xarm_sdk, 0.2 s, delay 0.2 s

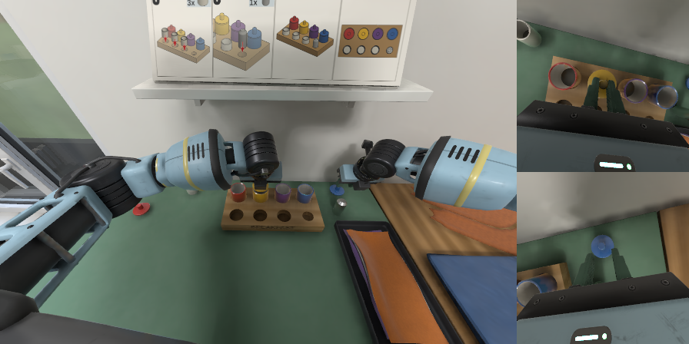R 654 -231 71, 46 4 -89, 11 -99 1, 32. L 581 59 109, 46 5 -89, 11 -99 0, 15. Base. Head 8 42. Camera 193 12 507, 74 10 -67, 14 -99 0
right.set_servo_cartesian([654.0, -230.7, 71.4, 179.5, -27.5, 6.7])
right.set_gripper_position(246)
left.set_servo_cartesian([580.9, 59.2, 108.6, 180.0, -27.7, 6.6])
left.set_gripper_position(115)
base.move(0.0, 0.0, 0.0)
head.move(8.0, 42.0)

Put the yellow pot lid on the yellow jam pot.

left.set_servo_cartesian([581.6, 59.4, 104.1, 180.0, -27.8, 6.6])
left.set_gripper_position(86)
base.move(-0.1, -0.1, 0.0)
head.move(8.1, 42.0)
